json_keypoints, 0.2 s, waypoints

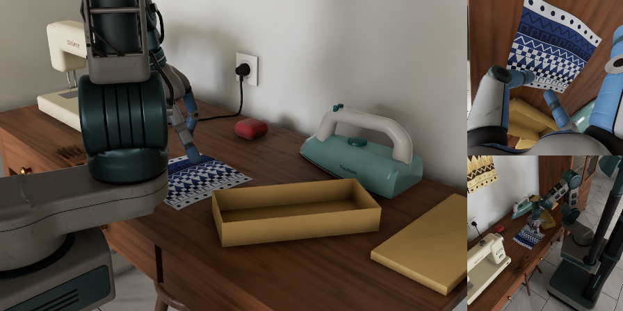R 443 130 104, 27 -11 -96, 88 -38 29, 28, tips 0 -37 158, 124 0 138, 0 10 158, -124 0 138. Camera -127 -642 488, 62 67 -40, 73 -68 -1
{"arm": {"points": [411.0, 142.7, 218.7, 422.1, 138.6, 96.9, 464.1, 120.6, 110.6], "thumb": [0.0, -36.8, 157.6], "index": [123.8, 0.0, 137.6], "middle": [0.0, 9.9, 157.7], "ring": [-123.8, 0.0, 137.6]}}

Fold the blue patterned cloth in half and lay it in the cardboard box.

{"arm": {"points": [389.3, 147.1, 220.0, 395.4, 145.0, 97.8, 440.6, 133.7, 109.7], "thumb": [0.0, -36.5, 157.9], "index": [123.6, 0.0, 138.1], "middle": [0.0, 9.8, 157.6], "ring": [-123.6, 0.0, 138.1]}}
